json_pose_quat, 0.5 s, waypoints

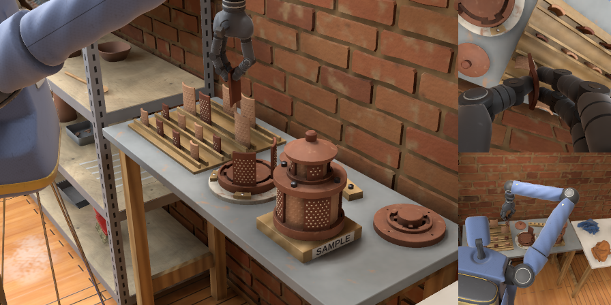R 650 29 243, -2 9 -100, -74 67 8, 0, tips 0 -11 176, 15 11 178, -15 12 178. Base. Camera 331 -1576 826, 16 88 -45, 98 -20 -3
{"arm": {"position": [0.650, 0.029, 0.243], "rotation": [0.007, -0.405, 0.913, 0.047], "gripper": 0.000, "thumb": [0.000, -0.011, 0.176], "index": [0.015, 0.011, 0.178], "middle": [-0.015, 0.012, 0.178]}, "base": [0.000, 0.000, 0.000]}

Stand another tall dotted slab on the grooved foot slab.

{"arm": {"position": [0.660, -0.041, 0.218], "rotation": [0.034, -0.063, 0.996, 0.046], "thumb": [0.000, -0.001, 0.171], "index": [0.015, 0.002, 0.174], "middle": [-0.015, 0.004, 0.175]}}
